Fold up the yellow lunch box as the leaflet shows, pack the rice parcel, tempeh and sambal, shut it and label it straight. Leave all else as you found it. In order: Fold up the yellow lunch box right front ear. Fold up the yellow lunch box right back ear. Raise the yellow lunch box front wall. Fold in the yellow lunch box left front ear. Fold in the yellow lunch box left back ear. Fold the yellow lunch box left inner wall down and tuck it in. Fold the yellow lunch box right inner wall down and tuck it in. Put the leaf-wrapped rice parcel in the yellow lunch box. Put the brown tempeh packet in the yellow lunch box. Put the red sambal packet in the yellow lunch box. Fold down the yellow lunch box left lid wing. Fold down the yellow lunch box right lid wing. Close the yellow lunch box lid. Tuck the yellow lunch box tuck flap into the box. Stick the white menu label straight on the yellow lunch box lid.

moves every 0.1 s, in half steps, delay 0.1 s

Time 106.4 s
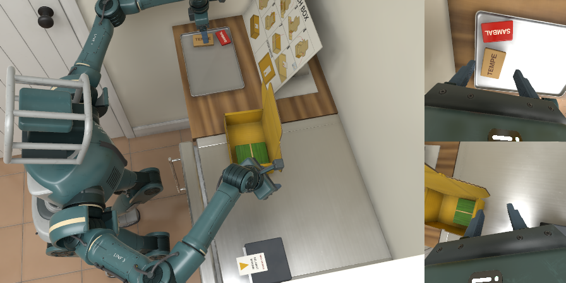C564 R533784353548582531553500415049e464742274 L482807509509600501509500400081e404762496

L503546502500502500497
L502544501
L499536502500500500497
L499522502
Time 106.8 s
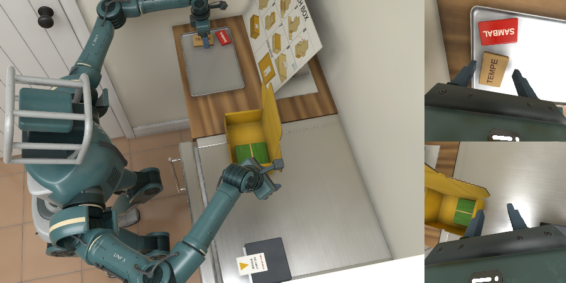C564 R533784353548582531553500415049e464742274 L483817510509600501508501400075e404765496

L500508500500500500497
hold
hold
hold
